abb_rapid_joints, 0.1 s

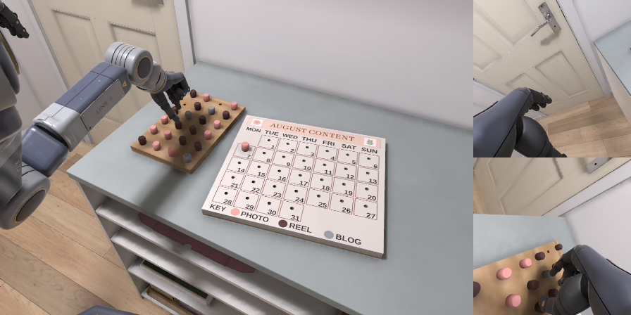R joints -57 32 69 85 -25 -57 -35, 560 -162 832, 8 -28 -96, 97 25 0, 22, tips 15 22 124, 15 73 125, 7 44 74, -10 40 65, -21 39 59. L joints 4 31 -2 108 2 -103 -1, 514 208 1006, 0 0 -100, -100 0 0, 96, tips 15 12 123, 21 -106 124, 4 -106 125, -13 -107 122, -28 -104 102. Torso joints 619. Base. Camera -80 -486 1353, 69 18 -70, 23 -97 -3
T_ROB_R: MoveAbsJ [-56.5,32.3,68.9,85.2,-25.1,-56.7,-34.5], vmax, fine, tool0;
T_ROB_R: g_MoveTo 21.6;
T_ROB_R: Set_thumb [15.3,21.6,124.2];
T_ROB_R: Set_index [14.8,72.8,125.4];
T_ROB_R: Set_middle [6.6,43.6,73.6];
T_ROB_R: Set_ring [-9.7,40.3,65.5];
T_ROB_R: Set_little [-21.1,38.8,59.5];
T_ROB_L: MoveAbsJ [3.8,31.4,-1.9,108.2,2.1,-102.6,-0.7], vmax, fine, tool0;
T_ROB_L: g_MoveTo 96.0;
T_ROB_L: Set_thumb [15.0,12.0,123.1];
T_ROB_L: Set_index [21.1,-105.7,124.2];
T_ROB_L: Set_middle [4.0,-106.2,125.3];
T_ROB_L: Set_ring [-12.6,-106.9,121.5];
T_ROB_L: Set_little [-28.2,-104.4,102.2];
Set_torso [618.9];
Set_base [0.0,0.0,0.0];

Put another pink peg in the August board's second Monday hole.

T_ROB_R: MoveAbsJ [-58.0,35.2,67.5,80.4,-32.1,-54.3,-27.2], vmax, fine, tool0;
T_ROB_R: g_MoveTo 21.7;
T_ROB_R: Set_thumb [15.7,21.2,124.2];
T_ROB_R: Set_index [15.3,72.2,125.2];
T_ROB_R: Set_middle [6.6,43.7,73.9];
T_ROB_R: Set_ring [-9.7,40.4,65.7];
T_ROB_R: Set_little [-20.9,39.1,59.5];
